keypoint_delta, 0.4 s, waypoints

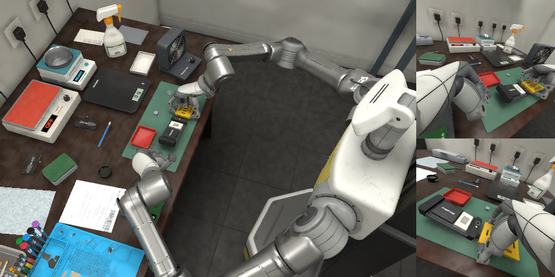R -75 1090 782, -12 94 -33, -94 -1 33, 33, tips 14 17 124, 16 84 127, 7 49 67, -11 47 60. L -146 1036 587, 33 72 60, 88 0 -48, 0, tips 23 -48 87, 19 -51 134, 6 -47 80, -11 -44 71. Camera 1109, 1 85 53, 100 -1 0

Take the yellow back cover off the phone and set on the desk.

R499507498496500503504500500t500500501i500501501m500499500r500499500 L501502505t500500500i500499501m500500500r500500501
